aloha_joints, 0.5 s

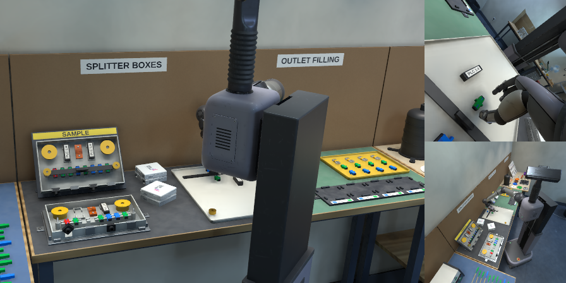R joints 50 80 102 79 110 93 31, 303 -420 47, 0 0 -100, -79 62 0, 26, tips 13 13 105, 13 66 105, 5 37 62, -8 34 55. Torso joints 834. Base. Camera -512 1246 857, 42 -83 -36, -88 -47 6
[0.872, 1.402, 1.779, 1.373, 1.912, 1.620, 0.545, 0.32, 0.013, 0.013, 0.105, 0.013, 0.066, 0.105, 0.005, 0.037, 0.062, -0.008, 0.034, 0.055, 0.834, 0.000, 0.000, 0.000]

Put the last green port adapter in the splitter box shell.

[0.853, 1.378, 1.758, 1.328, 1.908, 1.593, 0.503, 0.33, 0.013, 0.012, 0.105, 0.013, 0.066, 0.105, 0.005, 0.037, 0.062, -0.008, 0.034, 0.055, 0.834, 0.000, 0.000, 0.000]
